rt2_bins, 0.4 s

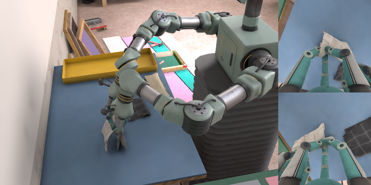R 636 101 134, 32 6 -95, -80 -52 -30, 2, tips 0 -7 146, 7 4 147, -9 7 146. L 633 207 132, 32 6 -95, 84 -48 25, 2, tips 0 9 146, 3 -4 147, -12 -5 144. Base. Camera 609 1028 961, -8 -78 -62, -99 14 -5

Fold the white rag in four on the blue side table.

0 107 127 119 129 125 128 236 128 128 128 128 128 128 128 128 128 108 128 118 128 125 128 249 128 128 128 128 128 128 128 128 128 128 128 128
